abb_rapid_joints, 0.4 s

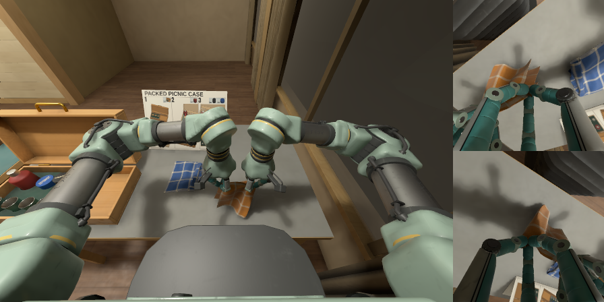R joints 80 30 -77 126 -137 125 145, 378 -91 944, 1 3 -100, 5 100 3, 3, tips 0 -10 144, 8 4 143, -8 4 143. L joints 80 17 -78 118 -139 126 143, 381 14 945, 0 -3 -100, 4 100 -3, 4, tips 0 10 144, 9 -3 143, -9 -5 144. Torso joints 354. Base. Head 0 46. Camera 107 -1 1390, 69 0 -72, -1 -100 0
T_ROB_R: MoveAbsJ [79.9,29.5,-76.8,126.4,-136.8,124.7,144.5], vmax, fine, tool0;
T_ROB_R: g_MoveTo 2.6;
T_ROB_R: Set_thumb [0.0,-10.4,143.8];
T_ROB_R: Set_index [7.7,3.5,143.5];
T_ROB_R: Set_middle [-8.1,3.9,143.3];
T_ROB_L: MoveAbsJ [80.4,16.8,-77.9,118.4,-138.9,126.0,143.2], vmax, fine, tool0;
T_ROB_L: g_MoveTo 3.7;
T_ROB_L: Set_thumb [0.0,10.2,143.7];
T_ROB_L: Set_index [9.2,-2.7,143.4];
T_ROB_L: Set_middle [-8.5,-4.5,143.5];
Set_torso [354.1];
Set_base [0.0,0.0,0.0];
Set_head [-0.4,45.8];

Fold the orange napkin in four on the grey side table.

T_ROB_R: MoveAbsJ [83.5,27.5,-73.9,128.8,-132.6,128.6,146.1], vmax, fine, tool0;
T_ROB_R: g_MoveTo 0.0;
T_ROB_R: Set_thumb [0.0,-8.1,142.6];
T_ROB_R: Set_index [2.3,1.5,140.8];
T_ROB_R: Set_middle [-2.1,1.8,140.3];
T_ROB_L: MoveAbsJ [83.5,16.7,-74.5,122.3,-135.9,130.0,146.5], vmax, fine, tool0;
T_ROB_L: g_MoveTo 0.0;
T_ROB_L: Set_thumb [0.0,8.1,142.5];
T_ROB_L: Set_index [3.2,-1.7,140.4];
T_ROB_L: Set_middle [-2.9,-1.5,140.9];
Set_base [0.0,-0.1,0.0];
